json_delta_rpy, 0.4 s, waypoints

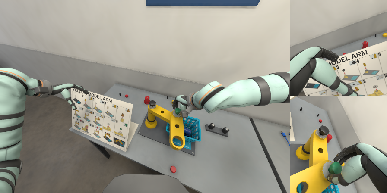R 401 -146 261, -1 0 -100, 96 28 -1, 31, tips 12 17 104, 20 61 105, 5 61 105. L 419 308 310, -3 -42 -91, -100 9 0, 81, tips 13 10 103, 18 -89 104, 3 -90 105. Base. Head 2 40. Camera 114 2 632, 72 2 -70, 3 -100 0

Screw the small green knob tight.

{"right": {"position": {"x": 0.1, "y": -2.0, "z": 0.0}, "rotation": {"roll": 0.4, "pitch": 0.0, "yaw": 39.9}, "thumb": {"thumb_x": -0.2, "thumb_y": -0.4, "thumb_z": 0.0}, "index": {"index_x": 0.0, "index_y": 0.4, "index_z": 0.0}, "middle": {"middle_x": 0.0, "middle_y": 0.1, "middle_z": 0.0}}, "left": {"position": {"x": 0.4, "y": 0.8, "z": -0.4}, "rotation": {"roll": 0.2, "pitch": -0.1, "yaw": 0.0}, "index": {"index_x": 0.1, "index_y": 0.0, "index_z": 0.0}}, "base": {"forward": -0.3, "left": -0.5, "turn_left": 0.0}}
